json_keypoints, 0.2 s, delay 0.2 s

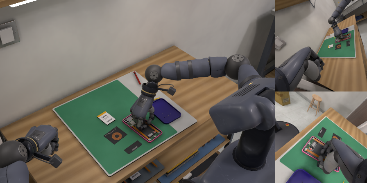R 516 -71 810, -13 -16 -98, -15 98 -14, 2, tips 18 35 106, 18 59 108, 6 44 74, -10 40 66, -21 39 59. L 478 330 999, 17 -23 -96, -59 75 -29, 0, tips 21 -44 80, 17 -48 125, 6 -44 74, -10 -40 66, -22 -39 60. Base. Camera -167 533 1796, 59 -47 -66, -61 -79 2
{"right": {"points": [531.2, -52.5, 927.2, 517.7, -82.0, 811.2, 514.4, -60.8, 808.2], "thumb": [17.7, 34.8, 106.2], "index": [18.2, 59.2, 107.9], "middle": [6.1, 43.9, 73.8], "ring": [-9.8, 40.2, 66.1], "little": [-21.1, 39.0, 59.4]}, "left": {"points": [457.5, 357.6, 1114.3, 472.4, 337.5, 996.5, 484.3, 322.5, 1002.3], "thumb": [20.8, -44.4, 80.0], "index": [17.1, -48.4, 124.7], "middle": [5.9, -43.5, 74.4], "ring": [-9.8, -40.1, 66.4], "little": [-22.4, -38.7, 59.7]}, "base": [0.0, 0.0, 0.000]}

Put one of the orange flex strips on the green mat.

{"right": {"points": [532.0, -59.0, 926.0, 517.4, -88.1, 810.0, 514.9, -66.5, 807.0], "thumb": [17.9, 34.9, 106.3], "index": [18.8, 59.1, 107.8], "middle": [6.0, 44.5, 73.5], "ring": [-9.9, 40.0, 65.5], "little": [-20.8, 39.0, 59.4]}, "left": {"points": [457.2, 357.3, 1114.3, 472.1, 337.3, 996.5, 484.0, 322.2, 1002.3], "thumb": [20.8, -44.5, 79.8], "index": [17.0, -49.0, 124.7], "middle": [5.8, -43.3, 73.9], "ring": [-9.8, -40.3, 66.4], "little": [-22.2, -38.6, 60.4]}}
